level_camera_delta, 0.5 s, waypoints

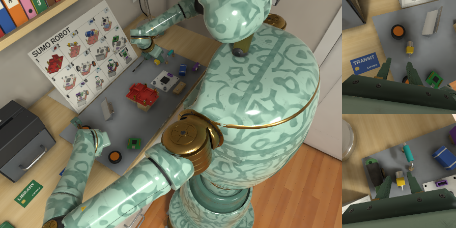R -59 856 938, 31 88 36, 77 -1 -64, 42. L -273 831 446, -20 88 43, 90 -1 43, 42. Base. Camera 897, 0 82 58, 100 -1 0

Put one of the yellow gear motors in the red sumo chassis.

R500497500500500500458 L500501505500500500500 B500500500
